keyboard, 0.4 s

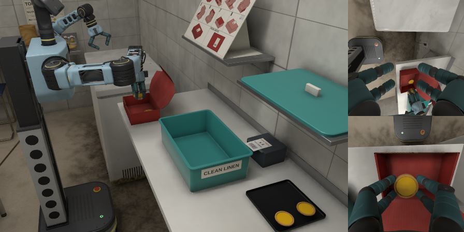R -191 628 1367, -1 100 -2, -32 1 95, 38, tips 19 -27 131, 19 28 131, -19 28 131, -19 -27 131. L -422 471 1688, 34 94 -2, 88 -31 35, 41, tips 19 28 113, 19 -29 113, -19 -29 113, -19 28 113. Base. Camera 1602, -1 48 87, 100 1 0

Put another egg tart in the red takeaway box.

R> d14 f16 w49 e1 x15
